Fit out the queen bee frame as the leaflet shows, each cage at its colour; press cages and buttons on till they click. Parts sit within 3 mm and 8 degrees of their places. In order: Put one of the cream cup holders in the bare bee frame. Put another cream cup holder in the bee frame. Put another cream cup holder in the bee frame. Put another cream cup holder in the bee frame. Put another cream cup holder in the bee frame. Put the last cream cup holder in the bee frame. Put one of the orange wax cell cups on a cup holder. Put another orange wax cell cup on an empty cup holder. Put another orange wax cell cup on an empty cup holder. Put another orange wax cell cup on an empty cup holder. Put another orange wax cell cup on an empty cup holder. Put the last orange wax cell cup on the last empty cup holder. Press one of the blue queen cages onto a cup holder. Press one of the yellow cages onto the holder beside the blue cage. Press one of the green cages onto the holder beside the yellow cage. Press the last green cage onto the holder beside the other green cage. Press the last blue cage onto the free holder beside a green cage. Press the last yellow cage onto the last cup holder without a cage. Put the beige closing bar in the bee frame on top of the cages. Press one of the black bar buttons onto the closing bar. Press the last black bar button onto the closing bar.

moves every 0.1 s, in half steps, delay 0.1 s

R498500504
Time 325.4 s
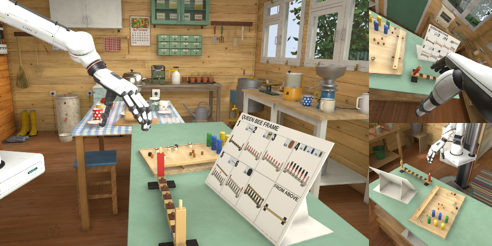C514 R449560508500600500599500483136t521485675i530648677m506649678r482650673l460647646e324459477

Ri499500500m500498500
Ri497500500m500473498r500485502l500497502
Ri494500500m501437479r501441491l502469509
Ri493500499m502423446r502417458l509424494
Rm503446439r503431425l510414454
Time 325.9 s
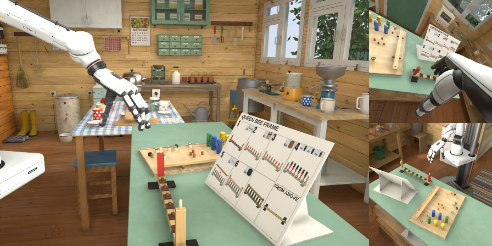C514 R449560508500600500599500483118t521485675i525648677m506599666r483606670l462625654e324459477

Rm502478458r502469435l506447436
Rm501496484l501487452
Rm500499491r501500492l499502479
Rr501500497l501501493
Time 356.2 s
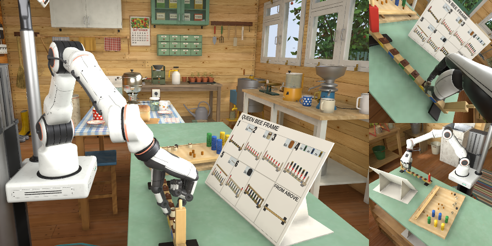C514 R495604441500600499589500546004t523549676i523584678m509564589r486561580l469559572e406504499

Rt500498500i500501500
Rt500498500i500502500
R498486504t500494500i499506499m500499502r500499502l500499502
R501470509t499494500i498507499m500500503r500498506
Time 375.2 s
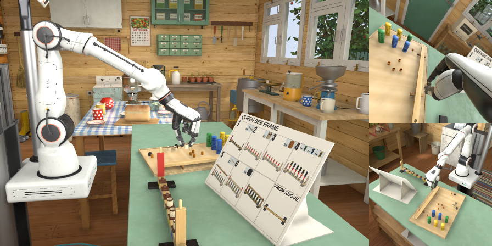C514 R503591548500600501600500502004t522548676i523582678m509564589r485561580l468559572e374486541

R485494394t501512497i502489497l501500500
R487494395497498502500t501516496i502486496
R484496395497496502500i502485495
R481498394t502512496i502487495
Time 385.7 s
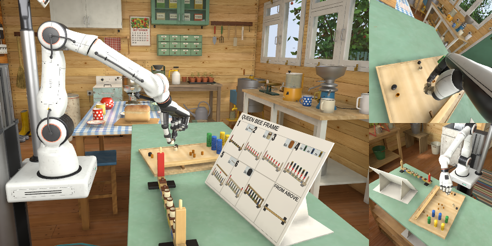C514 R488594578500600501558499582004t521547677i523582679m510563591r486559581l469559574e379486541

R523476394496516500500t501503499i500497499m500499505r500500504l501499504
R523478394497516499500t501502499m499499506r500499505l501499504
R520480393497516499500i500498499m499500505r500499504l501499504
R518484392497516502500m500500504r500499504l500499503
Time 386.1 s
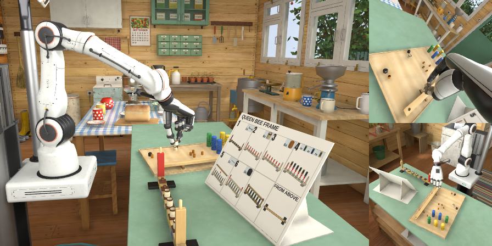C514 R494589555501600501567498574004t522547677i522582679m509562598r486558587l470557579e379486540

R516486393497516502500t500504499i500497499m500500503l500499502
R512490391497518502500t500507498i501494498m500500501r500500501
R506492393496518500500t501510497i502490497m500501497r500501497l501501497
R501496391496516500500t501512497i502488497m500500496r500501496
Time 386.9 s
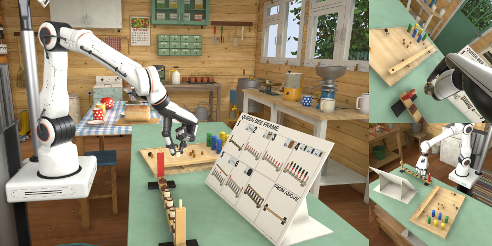C514 R494586508500600501583499556003t521548676i523581678m509563594r486559583l469558575e384487534

R465526402496514500500t501508498i501492498m500501496l500501497
R463534415498512501500t502510498r500502498l500501498
R467542436498510501500m500501498
R472546456497508502500t501507498i501493498r500501499
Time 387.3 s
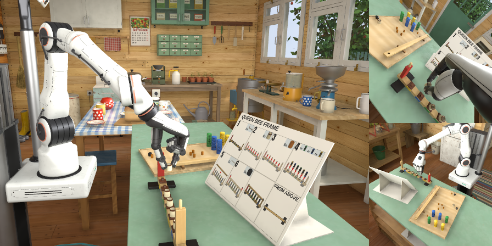C514 R488593489501600501588499547003t522548677i522582679m509564590r486561580l469559572e387488529

R485540479t501505498i501495498l501500501
R492530491t501504499i501496499m500499502r500499502l501499502
R496518498497500499500t501503499i500497499m500499505r500498504l501498504
Rt501506499i500495499m500499505r500498504
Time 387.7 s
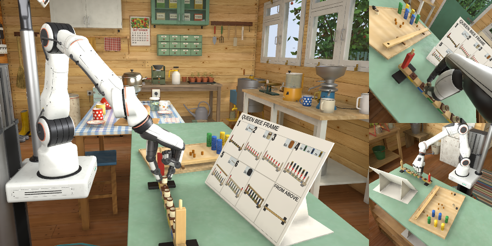C514 R486600485500600500589500546004t522547676i523582679m509563592r486560582l469558574e388488527

hold
hold
Rt501504499i501496498
Rt500503499m500500501r500500501l501500501
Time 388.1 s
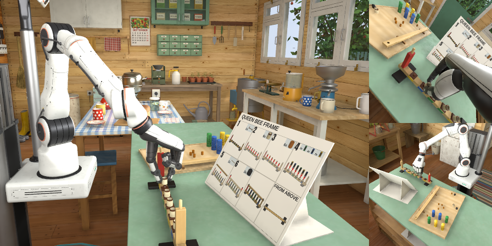C514 R486600485500600499589500546004t522548677i522582679m509563595r486559584l469557576e388488527

R498500504t500502499i500498499m500499503r500500502l501500502
R498502504t500504499i500497499m499499504r500499503l501499503
R499506506500498500500t501509498i501493498m499500501r500500501l501500501
R500510504t501512497i502489497m500501497r500501498l500501498
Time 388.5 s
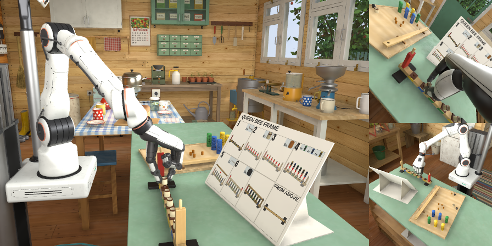C514 R486601486500600499589500546003t522547676i522582678m509562598r486558587l470556579e388488527

R499512503t501513496i502487496m500500496r500501496l501501497
R497512502t501512497i501488497m500500496r500501496l500501497
R497512502t501510497i501490497m500500496r499501496l500501497
R498510501t502508498i502491497m500500496l500501497
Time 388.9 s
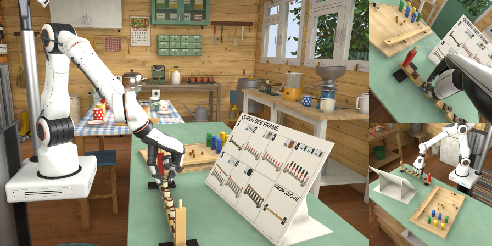C514 R486603486500600499588500547003t521548676i522582679m509563593r486560582l469558575e390489526

R498508501t502506499i501494498m500501497r499501497l500501498
Rt502505499i501496499m500501499r500501500l501500500
Rt501504499i500497499m500500502r500500502l501499502
Ri500497499m500499504r500499504l501499503
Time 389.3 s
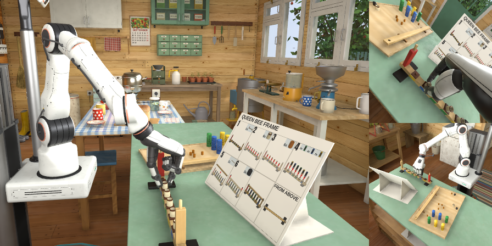C514 R486604486500600499589500547004t522547677i523582679m509563591r486560581l469558574e390489526

Rt501503499i500498499m500499505r500498504l501499504
Rt500502500m500500503r500499502l500499502
Rt500501500i500499500m500500499r500500499l500500499
Rt500499500i500500501m500500497r500501497
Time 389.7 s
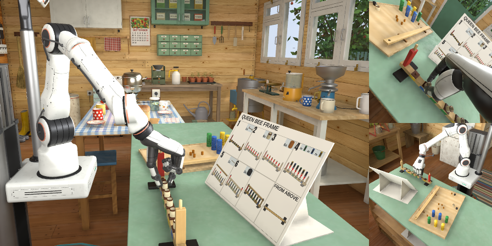C514 R486604486500600499589500547004t521547677i523583678m509563595r486559585l469557577e390489526

Rt500499500i500501500m500500497l500501498
R498500501500502500500t500498500i500502500
Rt500497500i500503499
R498496501t500494500i499508500m500500502r500500502l501499501
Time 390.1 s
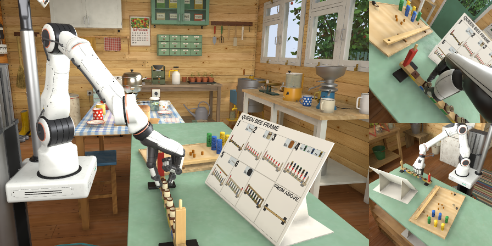C514 R486604486500600499589500546007t521545677i523584679m509563593r486560582l469558575e390489526

R499484503i499508500m500500503r500499503l501498505
R501470506t500498500l501500504
R514462522500502500500m500500503r500499503l500500504
R525458541500504500500m500500503r500500503l500500504
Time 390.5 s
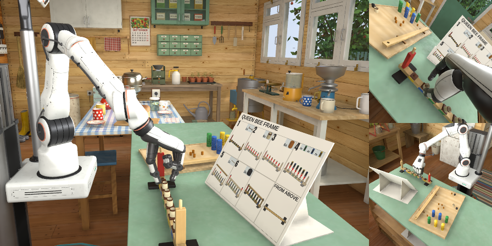C514 R488599488500600499589500545015t521541677i522592679m509563596r486559586l469557579e388488528

R537462564500508500500m499500503r500500503l500500502
R545468580502512499500m499500503r500500503l501500502
R543476591502514499500m500500503r500500503l501500502
R536480600499516498500m500500503r500500503
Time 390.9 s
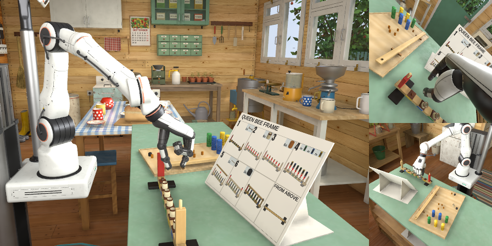C514 R497592504499600500593501538015t521541677i522593679m509562600r486558590l469557583e385487534

R525484605499516498500m500500503r500500503l500499501
R517488607501516497500m500500503r500499502l501499501
R509492610501516497500m500500503
R502494609501516497500m500500503r500499501
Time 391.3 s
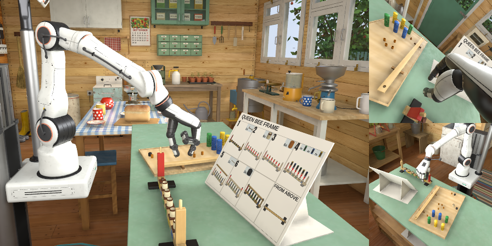C514 R501590527499600499597501526015t521541677i522593679m509562603r486558593l470556584e378486540

R494498607501516497500
R488500606502514499500
R484502599502514499500
R483502593502514499500
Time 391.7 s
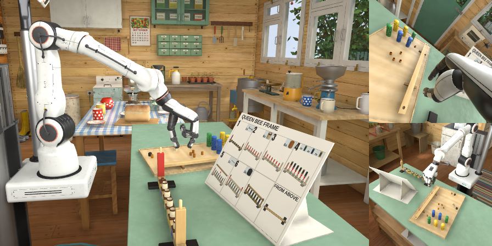C514 R500590549499600499599501514015t521541677i522593679m509562605r486557594l470556584e371486541

R480504593502514499500
R478506594502514499500
R477510595502514499500
R477510599502514499500
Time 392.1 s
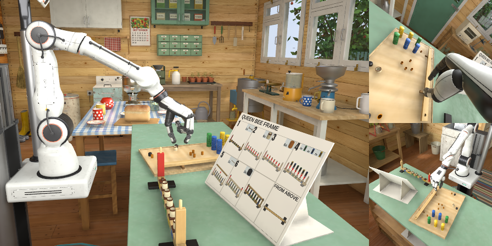C514 R495591569500600499600500504015t521541677i522593679m509562605r486557594l470556584e369486540

R476514602503514501500
R477518604503514501500
R480522604503516501500
R484528599501516502500
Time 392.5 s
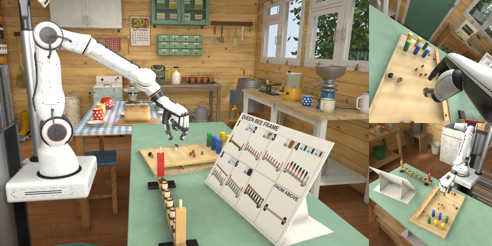C514 R491595591500600500600500492015t521541677i522593679m509562605r486557594l470556584e375486542

R487534593501514502500
R493536575503510501500
R494536555502506499500
R496530531502504499500
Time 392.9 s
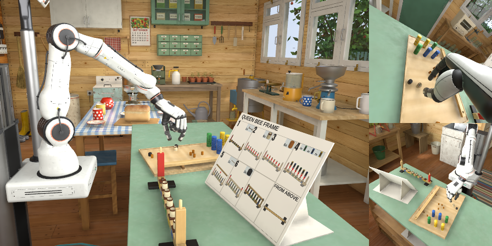C514 R489602607500600500599500483015t521541677i522593679m509562605r486557594l470556584e385487551

R498524515
R499514506
R497506502
hold
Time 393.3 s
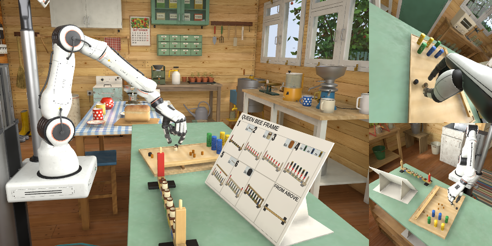C514 R489606609500600500598500482015t521541677i522593679m509562605r486557594l470556584e387488553

R498500501
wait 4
R498502501
hold
hold
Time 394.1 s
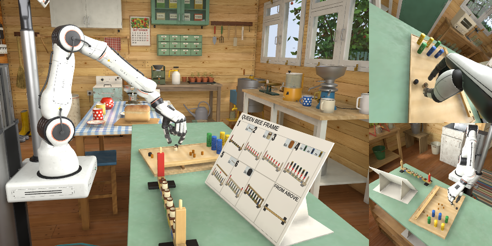C514 R489606609500600500598500483015t521541677i522593679m509562605r486557594l470556584e387488553

R497502502
R498512501498500501500
R503522501
R503524501
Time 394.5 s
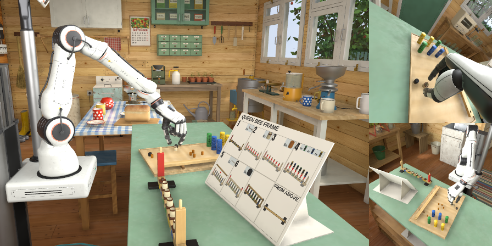C514 R490608609500600500598500482015t521541677i522593679m509562605r486557594l470556584e389488554

R500522500
R498516501
R498512501500500500500
R497506502
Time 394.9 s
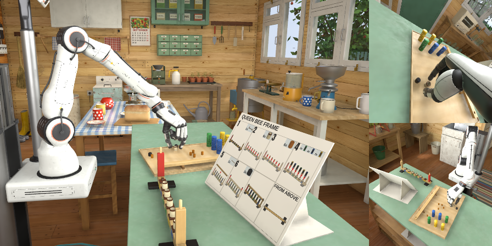C514 R490612609499600500598501483015t521541677i522593679m509562605r486557594l470556584e391489556

hold
hold
hold
R499500503t500503500i500495500
R501500502t500506500i500493500
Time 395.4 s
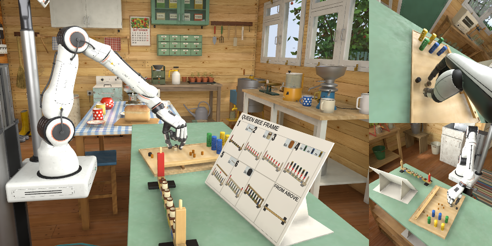C514 R490612609499600500598501483014t521542677i522592679m509562605r486557594l470556584e391489556

R501500502500502500500i500493500
Rt500505500i500494500
Rt500503499i500495499
Rt501511497i502487496m500500497r500500497l500500498
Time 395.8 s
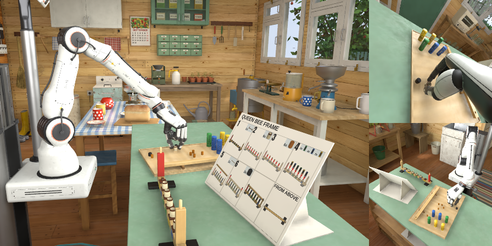C514 R490612609499600500598501482004t521547677i522584679m509562605r486557594l470556584e391489556

Rt501511497m500499495r500500496l501500496
R497498502t501512496i502488496r500500496
R497488499t501513496i502488496m500500495r500500496l501501496
R498474497t501512497m500500495r500500496l501501496
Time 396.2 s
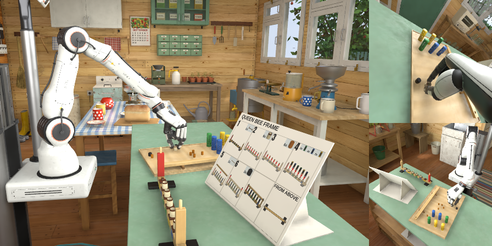C514 R490611609499600500598501482002t522549676i523582678m509562600r486557589l470556580e390489555

R498458482500498500500t501512497r500501496
R498448463500494500500m500500496r500501496l500501497
R501440441500490500500t501511497i502490497m500500496r499501496l500501497
R506440423500490500500t501510497i501491497m500500496r499501496l500501497
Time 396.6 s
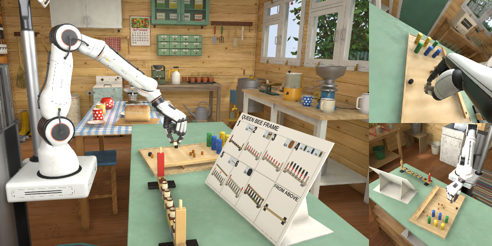C514 R491600601500600500599500486002t522549676i523582678m509562594r486558584l470558576e382487548

R512444413500488500500t501509498m500500496r499501497l500501497
R517450407498488501500t501508498i501492498m500501497r500502498l500501498
R521456405497488499500m500501497r500502498
R522460404497488499500t501507498i501493498m500502498l500501499
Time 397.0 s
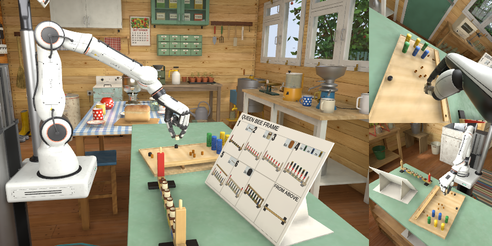C514 R495589581499600500600501495003t521548677i523582678m509563590r486559580l469559573e372486541

R522464404497488499500t501506498i501494498r499502499
R525466400499490498500t501504499i501496499m500500501r499501501l501500501
R524470398499490498500i500497499m500499504r500500503l501499503
R519474398497488499500t500506499i500495499r500499503l501498503
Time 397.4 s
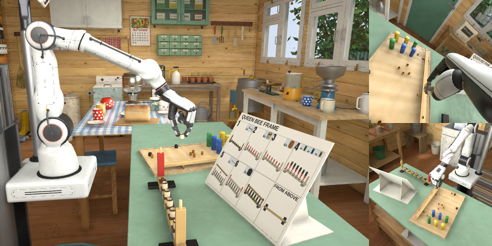C514 R500582559500600501600500504004t522548676i523583678m510563591r486560581l469559574e369486540

R513478395497488499500i500495498
R506482397497490499500i501494498
R497490396497492499500t501504499i501495499m499500501
R485496394497490499500t501504499i500496499m499499502r500500501l501500501
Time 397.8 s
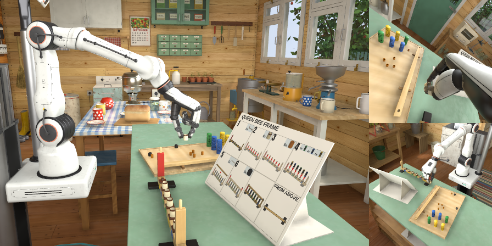C514 R503578536500600500599500512003t521548677i522583678m509563593r486560583l469558575e371486541

R472504395497490499500m500499503r500499502l501500502
R460510402498492501500t500503499i500497499m500499503r500499503l501499502
R448522410498494501500m500500503r500499503l501499503
R440534419498494501500t500502499i500498499m500500503r500499503
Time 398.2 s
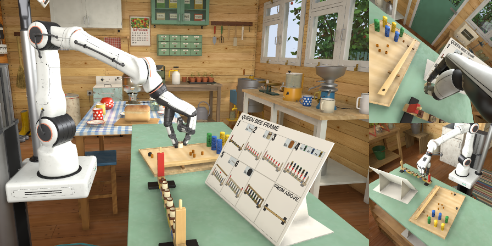C514 R495580514501600501598499518003t521548677i522583679m509562597r486558586l470557578e371486542

R440550434m500500503r500499503l500500502
R444562448497496502500t501504499i501496499
R457566465t501507498i501493498m499500500r500501499
R473558484498498501500t502511497i502489497m500501496r500501497l501501497
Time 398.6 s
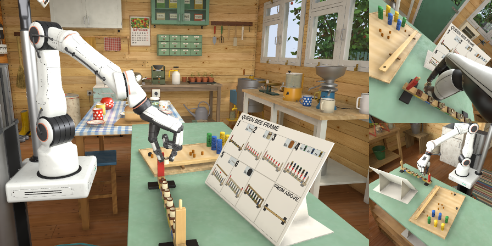C514 R484592501501600500598499521003t522548676i523583678m509562599r486558589l469557580e372486541

R485546495t502513496i502487496m500500496r500501496
R494532499m500500496r500501496l501501497
R497518502t501512497i501489497m500500496r500501496l500501497
Rt501511498m500500496r499501496l500501497
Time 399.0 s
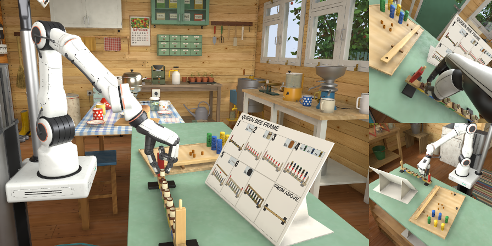C514 R483600500500600500598500522002t522549676i523582678m509562594r486559584l470558576e375486539

R497500502i502490497m500500496r499501496l500501497
Rt501508498i501492497m500501497
R498500501t501506498i501494498r500502498
Rt500505499i500496499m500500501r500501501l501500501
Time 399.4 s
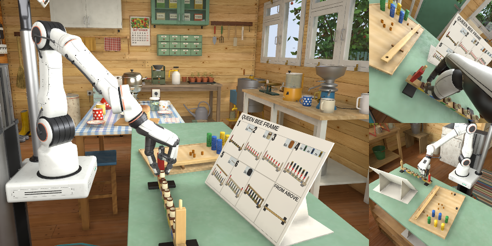C514 R483600500500600500598500522003t522548677i522582678m509564590r486560580l469559573e375486539

Rt500503499i500497499m500499503r500500503l501499503
R499506503i500498499m500499505r500498505l501498504
R501512502t500502499m500499506r500498505l501498504
R499516503499500503500m500500506r500499505l501498504
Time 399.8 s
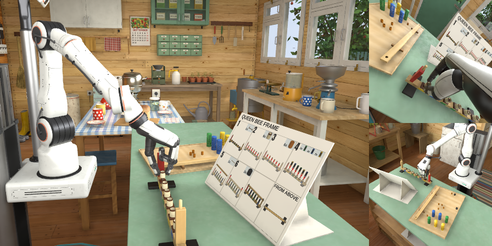C514 R483602500500600500598500522003t522548677i522583678m509562595r486559585l470557577e376486539

R498514501t501504499i501495499
R498510501t501509498i501491498m500500499r500500499l500500499
R498508501t501511497i502489497m500500496r500501496l500501497
Rt501510497i502490497m500500496l501501497
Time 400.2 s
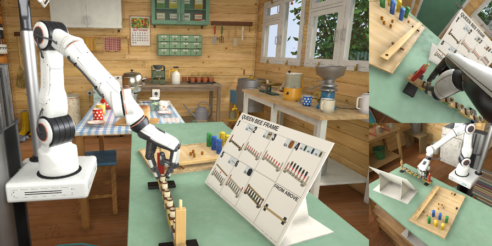C514 R483604500499600500598501522002t522549677i522582678m509562596r486559586l469557578e378486538

R497502502499500498500t500507498i501493498m500500496r500501496l501501497
Rt500505499i500495499m500501496l500501497
Ri500496499m500501498l500501499
Rt500504499i500497499m500500501r499500500
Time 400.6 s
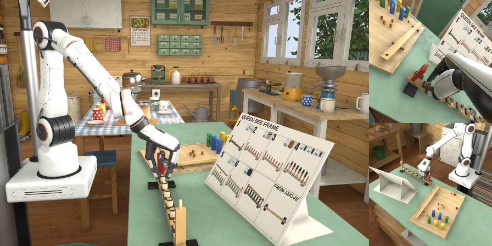C514 R483604500500600499598500522003t522548677i522582679m510563593r486559582l469558575e377486538

Rt500502500i500499500r500500501
Rt500500499i500501500l500499501
Rt500499500i500501500
Rt500498500i500502500
Rt500497500i500502500l501500500
R498496501t500494500i499507500m500499502r500499502l501500501
R498484501t500494500i499508499m500498505r500500504l500500504
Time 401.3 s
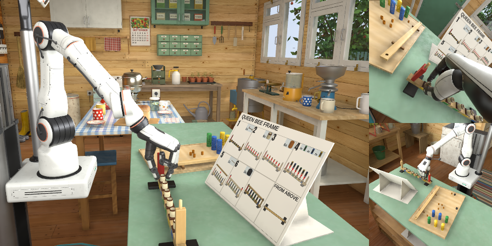C514 R483604500499600499598501522009t522544677i522586679m510563594r486559583l469557576e377486538

R502470503t500497500m499499507r499500505l500500504
R521458511m499500507r499500505l500500504
R542454521499502498500m499501505
R563458536497506499500m500500503r500500503l500500502
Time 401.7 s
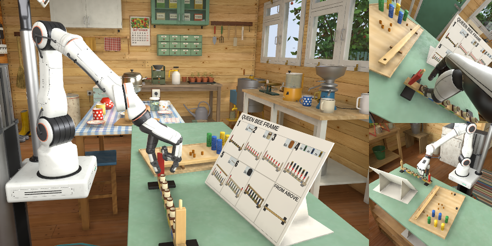C514 R488596502500600499598500521015t522541677i522593678m509561602r485559589l469557581e376486539

R576464549496506500500m500500503r500500503l501500502
R579470566494506499500
R572478578495508496500r500499502l501499502
R556484590495510496500m500501501
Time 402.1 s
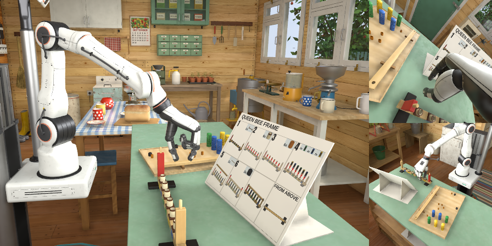C514 R505590515499600496599502515015t522541677i522593678m509561605r486558592l469557583e381486538

R539490601493508497500r500499501
R524496610492508495500r500499501l501499501
R508500611495508496500
R495504614496508498500
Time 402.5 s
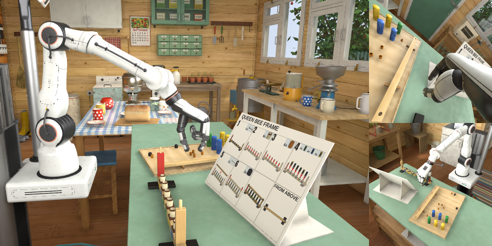C514 R511589537500600491600501509015t522541677i522593678m509562606r486557594l470555585e381486540

R488508613496508498500
R485512613496508498500
R483514612496508498500
R483520609497506499500
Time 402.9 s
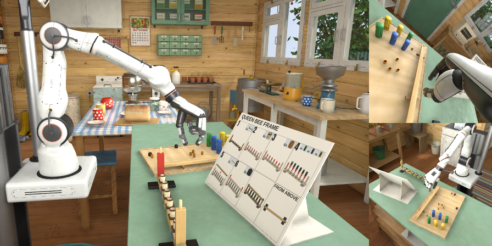C514 R508591561500599487600500502015t522541677i522593678m509562606r486557594l470555585e381486543

R486524610497506499500
R494530603496506500500
R500536594497506502500
R504540575498506501500
